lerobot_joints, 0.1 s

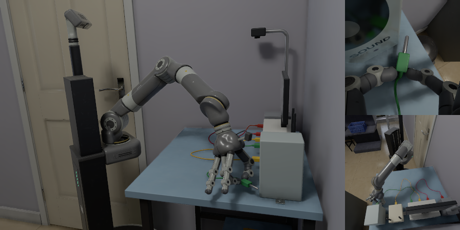R joints 39 47 -54 83 -120 -51 -99, 262 -719 37, 4 -46 -89, -98 -18 5, 14, tips 0 -22 158, 30 117 164, 0 16 160, -30 127 155. Torso joints 650. Camera -352 -1401 505, 46 86 -24, 87 -48 -6
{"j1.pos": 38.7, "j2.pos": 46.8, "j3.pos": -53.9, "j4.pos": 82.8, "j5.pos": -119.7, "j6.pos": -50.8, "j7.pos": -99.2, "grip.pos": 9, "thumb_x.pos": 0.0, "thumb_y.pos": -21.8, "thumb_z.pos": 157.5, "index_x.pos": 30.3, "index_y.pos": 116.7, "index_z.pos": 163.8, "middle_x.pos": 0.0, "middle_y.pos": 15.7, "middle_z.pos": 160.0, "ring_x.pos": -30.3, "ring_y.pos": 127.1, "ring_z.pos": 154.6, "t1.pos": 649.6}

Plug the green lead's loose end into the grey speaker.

{"j1.pos": 40.7, "j2.pos": 39.6, "j3.pos": -51.1, "j4.pos": 88.0, "j5.pos": -118.9, "j6.pos": -51.4, "j7.pos": -112.5, "grip.pos": 0, "thumb_x.pos": 0.0, "thumb_y.pos": -9.0, "thumb_z.pos": 150.5, "index_x.pos": 30.3, "index_y.pos": 116.4, "index_z.pos": 164.2, "middle_x.pos": 0.0, "middle_y.pos": -4.3, "middle_z.pos": 148.0, "ring_x.pos": -30.3, "ring_y.pos": 126.9, "ring_z.pos": 154.9, "t1.pos": 649.6}
